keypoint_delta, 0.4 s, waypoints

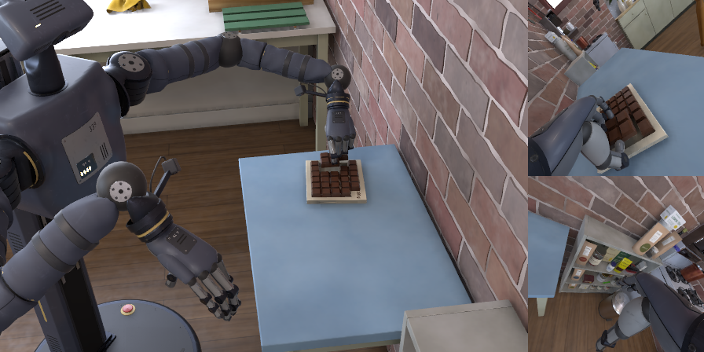R -131 752 704, 0 100 0, 90 0 -43, 96, tips 15 -12 123, 21 106 124, 4 106 125, -13 107 122, -28 104 102. L 144 984 1383, -1 99 -16, 2 16 99, 28, tips 17 -18 107, 16 -76 108, 6 -45 63, -10 -43 56, -22 -42 51. Camera 1022, -3 60 80, 100 4 0

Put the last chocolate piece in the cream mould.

R500500500 L499503500501498486502503516t500491498i501509497m500500500r500500500l500500500
